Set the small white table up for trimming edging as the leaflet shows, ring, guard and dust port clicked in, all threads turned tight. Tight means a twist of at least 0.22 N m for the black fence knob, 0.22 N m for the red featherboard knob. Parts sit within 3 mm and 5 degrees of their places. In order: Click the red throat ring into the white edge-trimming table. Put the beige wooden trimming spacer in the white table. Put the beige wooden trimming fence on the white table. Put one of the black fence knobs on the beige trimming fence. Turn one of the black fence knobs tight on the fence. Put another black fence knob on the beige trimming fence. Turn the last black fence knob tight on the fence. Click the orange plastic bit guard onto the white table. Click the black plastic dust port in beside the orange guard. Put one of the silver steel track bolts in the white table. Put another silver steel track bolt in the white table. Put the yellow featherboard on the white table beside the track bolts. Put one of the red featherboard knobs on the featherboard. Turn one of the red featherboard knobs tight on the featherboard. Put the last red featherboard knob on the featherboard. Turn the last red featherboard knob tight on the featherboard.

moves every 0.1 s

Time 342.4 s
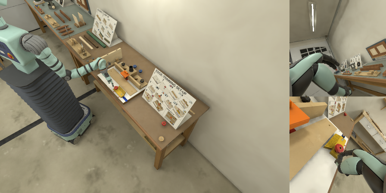C552 R428779504493599511553513416000t527565579i523592602m505534554e351737487 L168734635524561576526571434061t512497604i518424605m504424605e185727518

R522499507
R521499496
R517498487e514495489
R510498483
R504499482
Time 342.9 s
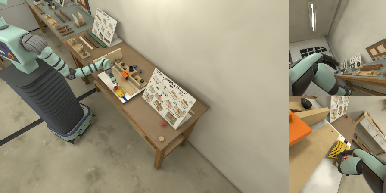C552 R437779502493599511553513416000t527565579i525591602m505534554e360734485 L169734635524561576526571434061t512497604i518424605m504424605e185727518

R498499483i499503500
R493499484
R488499488i497502500
R485500493i497501500
R483499500i496499501
